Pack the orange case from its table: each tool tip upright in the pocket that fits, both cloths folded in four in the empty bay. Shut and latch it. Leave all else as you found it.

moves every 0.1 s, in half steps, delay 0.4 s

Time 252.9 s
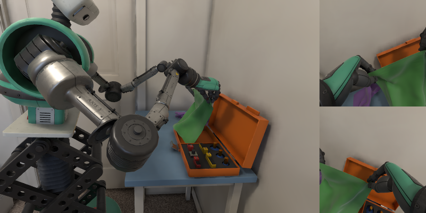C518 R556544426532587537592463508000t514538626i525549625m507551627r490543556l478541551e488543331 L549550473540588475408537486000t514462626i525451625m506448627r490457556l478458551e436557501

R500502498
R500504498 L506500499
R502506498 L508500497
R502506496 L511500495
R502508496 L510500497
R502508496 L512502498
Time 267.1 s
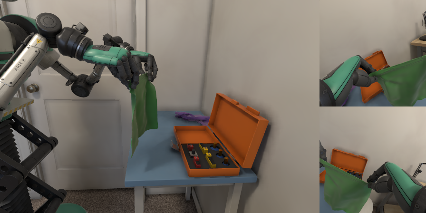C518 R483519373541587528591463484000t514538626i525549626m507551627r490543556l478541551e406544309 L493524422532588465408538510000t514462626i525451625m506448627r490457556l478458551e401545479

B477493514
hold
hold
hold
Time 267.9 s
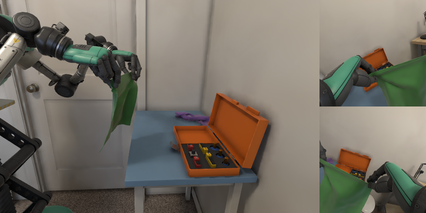C518 R471520375539587530592463489000t514538626i525549626m507551627r490543556l478541551e397544307 L477524425534588468407537504000t514462626i525451625m506448627r490457556l478458551e382545476

hold
hold
hold
hold
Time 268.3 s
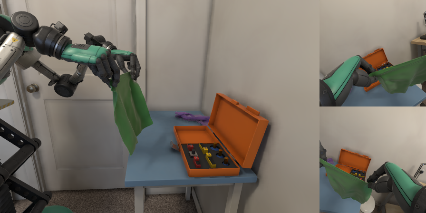C518 R469519375539587530592462489000t514538626i525549626m507551627r490543556l478541551e397544307 L476523425535588468408538504000t514462626i525451625m506448627r490457556l478458551e382545476

hold
R498500500500498500500 L496500498500498500500
R498502498500496502500 L490502499500496502500
R494504496500494502500 L480504496500492502500
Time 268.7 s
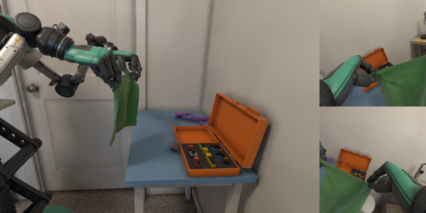C518 R470519375539587530592463489000t514538626i525549626m507551627r490543556l478541551e397544307 L477524425534588467407538504000t514462626i525451625m506448627r490457556l478458551e382545477

R490506495500490502500 L469506494500490502500
R488506495500488502500 L465506493500490502500
R488508495500488504500 L463508493500488504500
R490508495500486504500 L463508493500486504500
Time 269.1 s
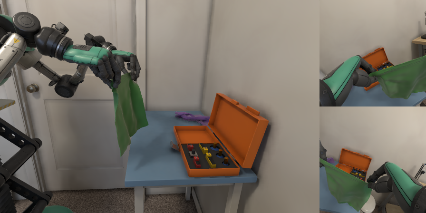C518 R469519375538587531593463491000t514538626i525549626m507551627r490543556l478541551e397544306 L475524425534588468407537502000t514462626i525451625m506448627r490457556l478458551e382545476

R490508495500486504500 L463508493500488504500
R489510493500488504500 L465510493500490504500
R490512495500490502500 L469514494500490504500
R490518497500494502500 L476518496500492504500
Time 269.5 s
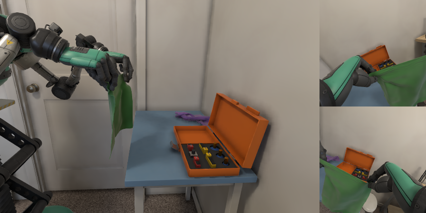C518 R467521374533588534594465499000t514538626i525549625m507551627r490543556l478541551e394544303 L468526423536589471407535494000t514462626i525451625m506448627r490457556l478458551e378548476

R492522499 L480522498
R496526498500498502500 L482526497
R496528498 L486528499500500502500
R496528496500500502500 L488526499
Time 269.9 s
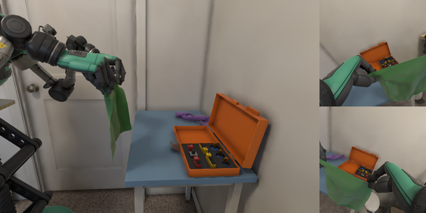C518 R464524373528589536594467507000t514538626i525549625m507551627r490543556l478541551e391544300 L461528422536590474407533486000t514462626i525451625m506448627r490457556l478458551e375550475

R496524498 L488522497500500502500
R496516498 L490516499
R498510500 L494510500
R500506500 L498506500
